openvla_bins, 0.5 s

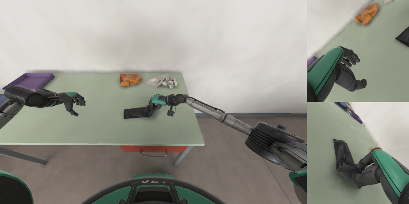R -4 42 676, -29 53 80, -86 -52 3, 3, tips 16 35 125, 22 53 126, 5 53 127, -13 48 122, -28 49 109. L -385 35 533, 0 67 74, 0 74 -67, 52, tips 15 -13 124, 21 -80 125, 4 -81 125, -13 -81 121, -28 -83 110. Base. Head 0 46. Camera 1390, 0 -67 -75

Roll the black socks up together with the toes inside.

114 117 113 120 131 105 0 128 129 127 128 128 128 128 127 128 128 128 128 128 128 128 128 128 128 128 128 128 139 128 128 128 128 128 128 128 128 128 128 128 128 128 128 128 128 128 128 128 128
